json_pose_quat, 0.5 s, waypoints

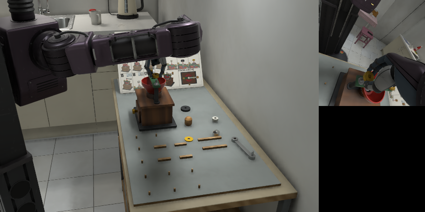R 438 -135 231, 1 1 -100, -52 86 0, 20, tips 12 23 104, 21 57 105, 5 56 105, -9 36 47, -18 35 43. Base. Camera -318 -889 656, 63 62 -46, 70 -72 0
{"arm": {"position": [0.438, -0.135, 0.231], "rotation": [0.004, -0.269, 0.963, 0.002], "gripper": 0.020, "thumb": [0.012, 0.023, 0.104], "index": [0.021, 0.057, 0.105], "middle": [0.005, 0.056, 0.105], "ring": [-0.009, 0.036, 0.047], "little": [-0.018, 0.035, 0.043]}, "base": [0.000, 0.000, 0.000]}

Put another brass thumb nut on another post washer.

{"arm": {"position": [0.439, -0.136, 0.219], "rotation": [0.017, -0.269, 0.963, 0.006], "gripper": 0.006, "thumb": [0.014, 0.035, 0.102], "index": [0.019, 0.050, 0.104], "middle": [0.005, 0.051, 0.103], "ring": [-0.008, 0.035, 0.047], "little": [-0.018, 0.034, 0.043]}}
